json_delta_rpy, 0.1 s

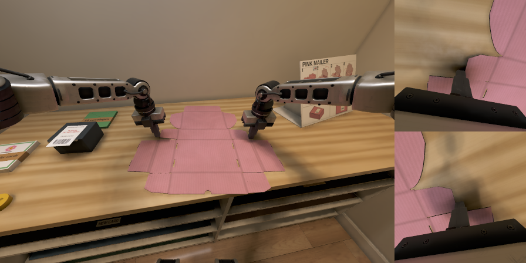R 556 -238 13, 6 -1 -100, -1 -100 1, 0. L 556 175 24, 6 -10 -99, 0 -100 10, 0. Base. Head 0 40. Camera 125 0 401, 76 0 -64, 0 -100 0

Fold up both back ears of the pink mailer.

{"left": {"position": {"x": 0.7, "y": -0.9, "z": 5.5}, "rotation": {"roll": -3.7, "pitch": 0.0, "yaw": -0.1}}}
